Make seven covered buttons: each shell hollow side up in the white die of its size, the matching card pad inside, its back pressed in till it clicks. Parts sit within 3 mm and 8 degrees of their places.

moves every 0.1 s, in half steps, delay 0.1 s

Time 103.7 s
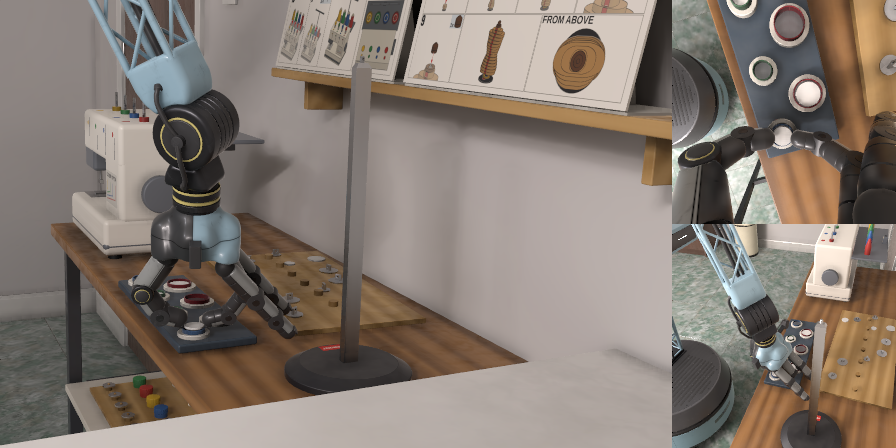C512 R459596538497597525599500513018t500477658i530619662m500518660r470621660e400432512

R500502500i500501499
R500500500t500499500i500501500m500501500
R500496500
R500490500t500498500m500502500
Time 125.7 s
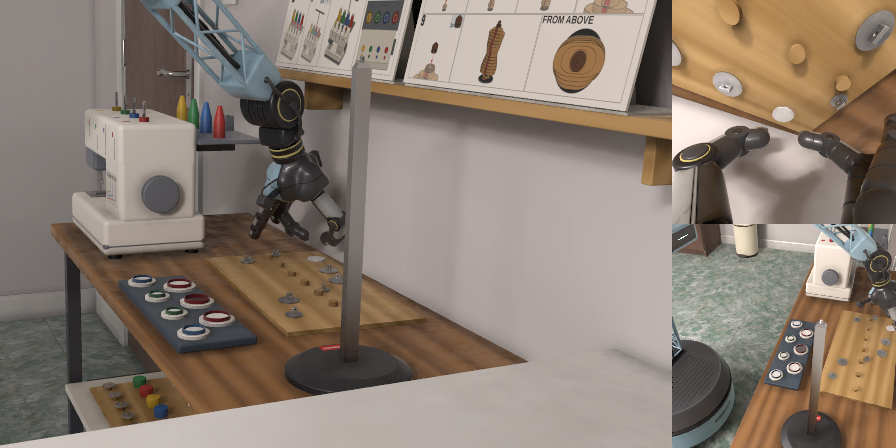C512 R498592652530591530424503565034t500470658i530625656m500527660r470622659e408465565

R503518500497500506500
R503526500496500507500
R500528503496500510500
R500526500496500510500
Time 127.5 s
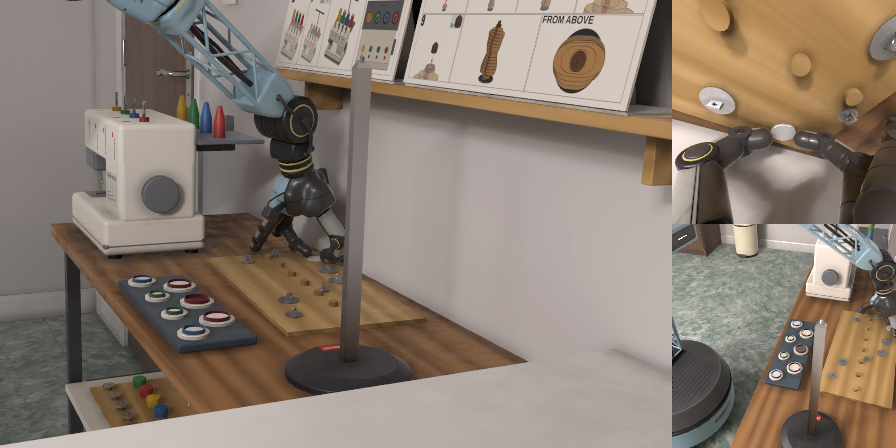C512 R498600652522594527424499565025t500473657i530624657m500522660r470624658e410475566

Rt500500501i500496504m500499500r500496503
Ri500497503r500497503
Ri500498502m500499500r500498502
R500500500i500499500
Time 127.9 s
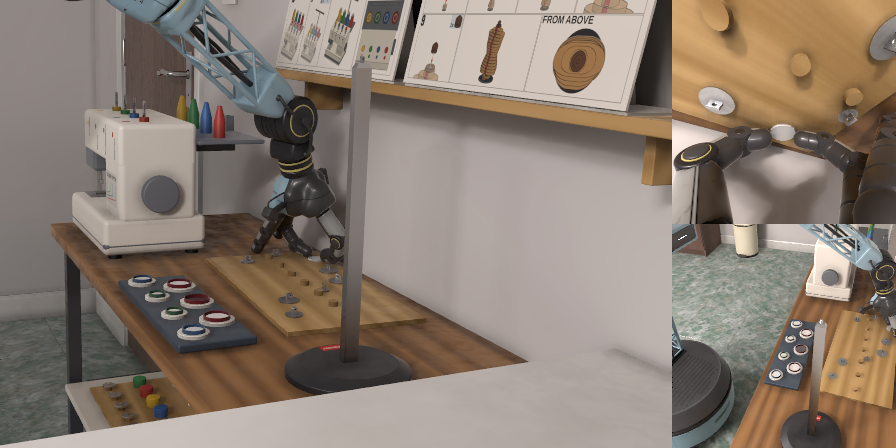C512 R498600652522594527424499565025t500473657i530621660m500522660r470621660e410475566

R500494500i500501499r500501499
R499482499501500496500t500501500i500499500r500501499
R498462496504498490500i500499501m500498500
R494446489506496487500
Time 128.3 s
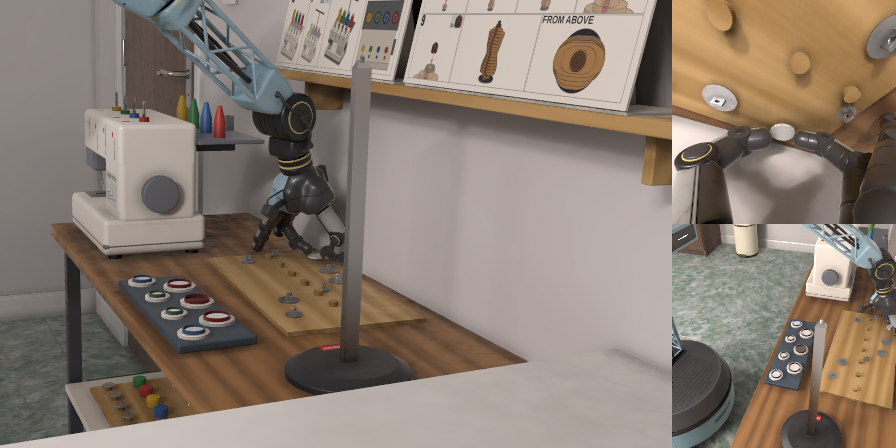C512 R498594651526592529423502564025t500473658i530620661m500521660r470619662e410470565

R480448463503492497500
R466456434496488510500
R456474414494486513500
R450492406495484509500m500498499
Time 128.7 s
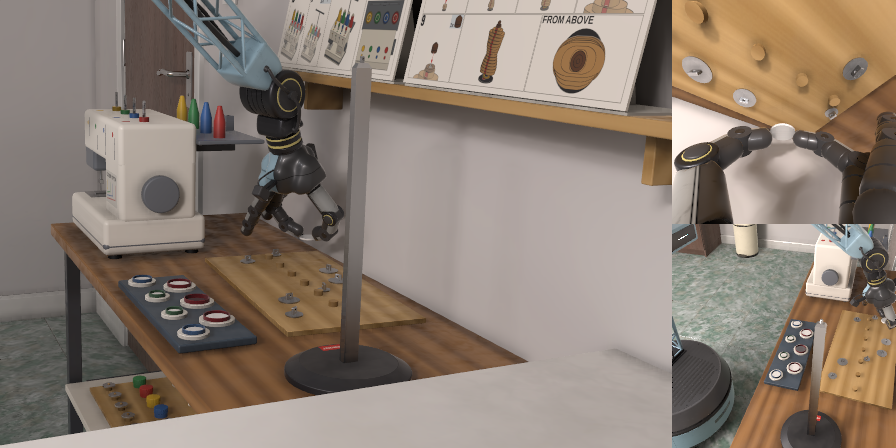C512 R490587637521593529418500557025t500473658i530620661m500521661r470619662e409456552

R447502403497482506500
R447500401499480504500
R446500399500478503500
R444502401500478503500
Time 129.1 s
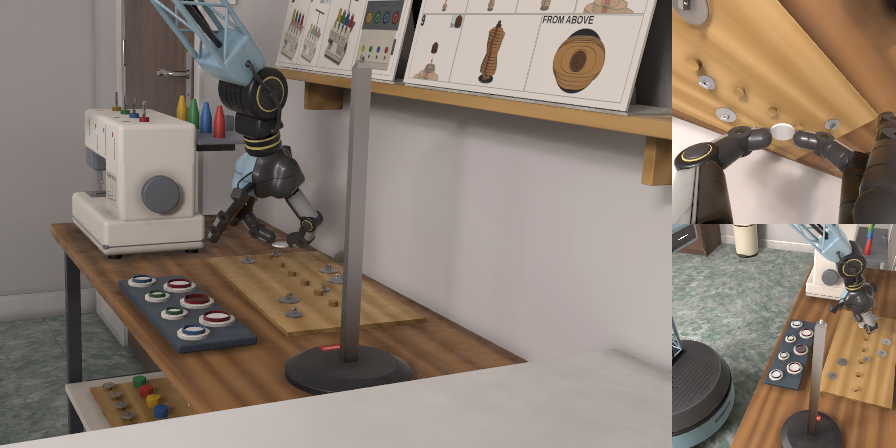C512 R480587618516594530411500546025t500473658i530620661m500521660r470619662e409447533

R447502401500480503500
R447502401500480503500
R447502401501480501500
R446502402501482501500
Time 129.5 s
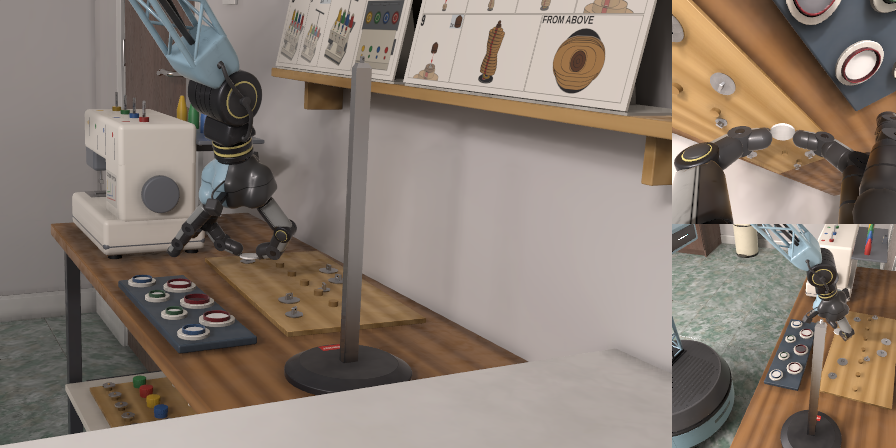C512 R467588594511594533405500531025t500473658i530620661m500521660r470619662e406442512

R449502405501484501500
R453502412501486501500
R460502426500490503500
R467502441500494503500
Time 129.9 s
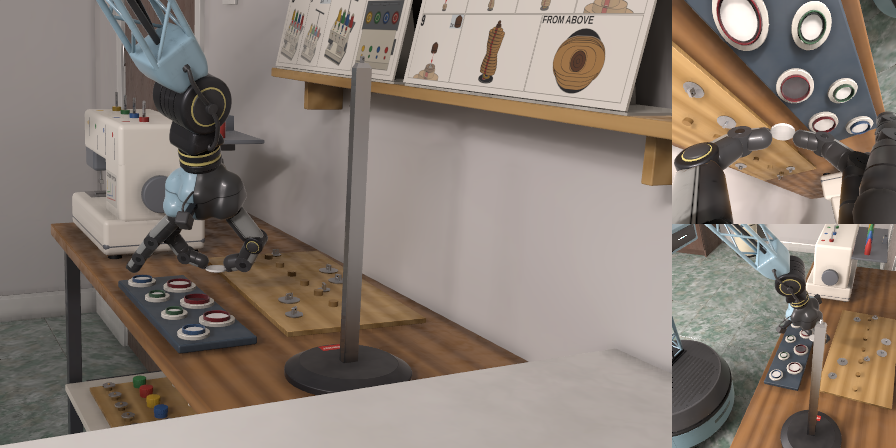C512 R458588578508594534403500523025t500473658i530620661m500521660r470619662e402439494

R478502461
R486500477
R492500490
hold
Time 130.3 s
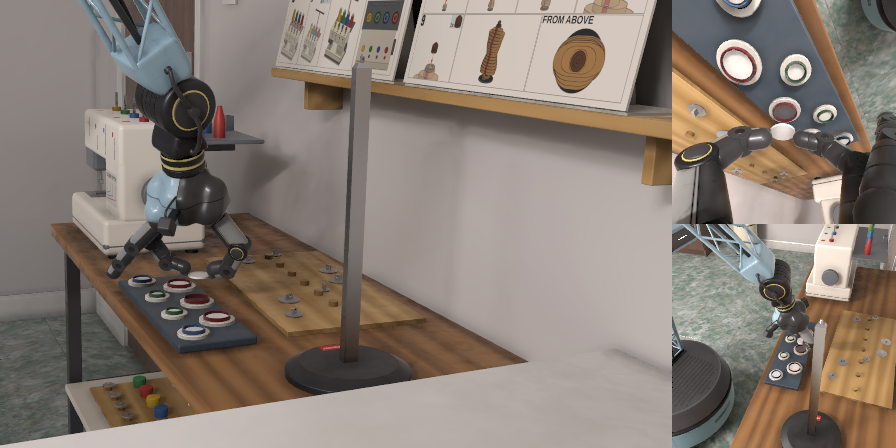C512 R455588572507594534402499522025t500473658i530620661m500521660r470619662e400438489

hold
hold
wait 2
R500504500
R500508500
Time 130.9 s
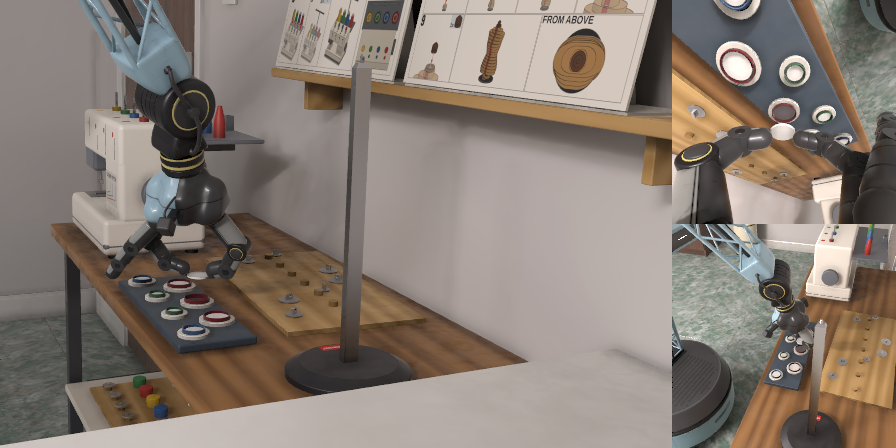C512 R455588572507594534402499522025t500473658i530620661m500521661r470619662e400438489

R500516500
R500524500
R497528500
R497526500
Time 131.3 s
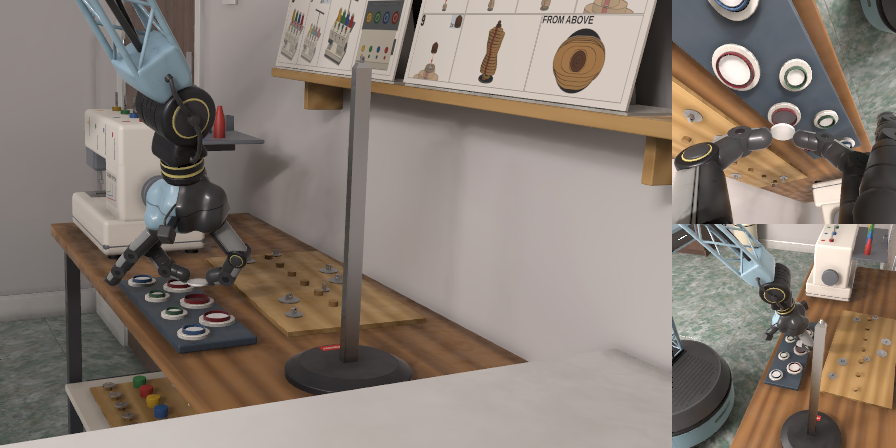C512 R455592572507594534402499522025t500473658i530620661m500521661r470619662e402441490

R500518500
R500512500
hold
hold
